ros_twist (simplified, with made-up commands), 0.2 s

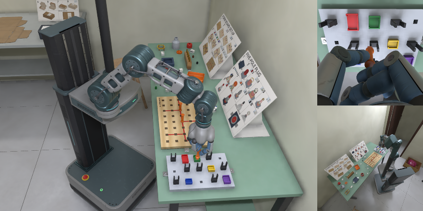R 635 -18 145, 1 -1 -100, 100 -8 1, 8, tips 0 -14 158, -15 0 130, 0 13 159, 23 0 97. Base. Camera 934 -705 1042, -45 60 -66, 80 60 1

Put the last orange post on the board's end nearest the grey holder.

twist: {linear: {x: -0.191, y: 0.168, z: 0.012}, angular: {x: 0.00, y: 0.00, z: 0.00}}
gripper: {position: 0.000}
thumb: {thumb_x: 0.000, thumb_y: 0.000, thumb_z: 0.000}
index: {index_x: 0.000, index_y: 0.000, index_z: 0.000}
middle: {middle_x: 0.000, middle_y: 0.000, middle_z: 0.000}
ring: {ring_x: 0.000, ring_y: 0.000, ring_z: 0.000}
cmd_vel: {linear: {x: 0.000, y: 0.000}, angular: {z: 0.00}}
